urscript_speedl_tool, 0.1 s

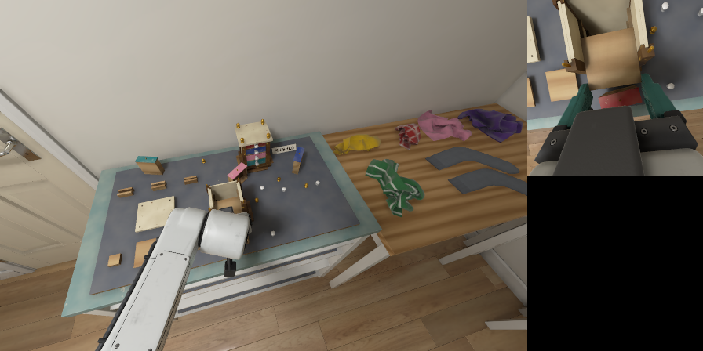R -93 546 244, -13 87 48, 97 0 26, 77. Base. Camera 680, 0 80 60, 100 0 0

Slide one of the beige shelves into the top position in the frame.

speedl(in_tool([0.029, 0.001, 0.034, -0.02, -0.03, -0.02]), a=5)
rq_move(18)
set_base([0.000, 0.000, 0.00])
